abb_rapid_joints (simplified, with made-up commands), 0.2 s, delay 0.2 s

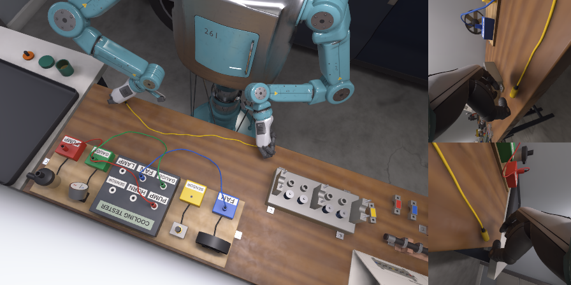R joints 71 45 -121 122 35 -115 113, 284 -352 38, -36 -54 -76, 83 -56 1, 12, tips 17 28 106, 17 67 108, 6 43 75. L joints 2 34 -55 129 -37 -110 40, 286 268 37, -5 65 -76, -100 -9 -1, 13, tips 17 -27 106, 17 -66 108, 7 -44 74. Torso joints 366. Base. Camera 716 159 927, -38 -11 -92, -35 94 4
T_ROB_R: MoveAbsJ [70.8,45.3,-120.7,122.3,34.9,-115.2,113.4], v10, fine, tool0;
T_ROB_R: g_MoveTo 12.2;
T_ROB_R: Set_thumb [17.1,27.7,106.2];
T_ROB_R: Set_index [17.3,66.6,107.8];
T_ROB_R: Set_middle [6.5,43.2,74.5];
T_ROB_L: MoveAbsJ [2.2,33.7,-55.1,128.7,-37.3,-109.5,39.7], v10, fine, tool0;
T_ROB_L: g_MoveTo 12.6;
T_ROB_L: Set_thumb [17.1,-27.3,106.5];
T_ROB_L: Set_index [17.3,-66.3,107.8];
T_ROB_L: Set_middle [6.5,-43.5,73.7];
Set_torso [365.6];
Set_base [0.0,0.0,0.0];

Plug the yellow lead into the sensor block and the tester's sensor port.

T_ROB_R: MoveAbsJ [71.3,43.9,-121.9,120.9,36.5,-115.0,113.8], v30, fine, tool0;
T_ROB_R: g_MoveTo 12.3;
T_ROB_R: Set_thumb [17.1,27.1,106.5];
T_ROB_R: Set_index [16.7,66.1,107.8];
T_ROB_R: Set_middle [6.5,43.2,74.7];
T_ROB_L: MoveAbsJ [1.9,32.8,-54.9,127.6,-38.3,-109.4,38.4], v30, fine, tool0;
T_ROB_L: g_MoveTo 12.9;
T_ROB_L: Set_thumb [17.0,-27.4,106.4];
T_ROB_L: Set_index [17.2,-66.2,107.8];
T_ROB_L: Set_middle [6.5,-44.3,73.1];
Set_base [0.0,-0.1,0.0];
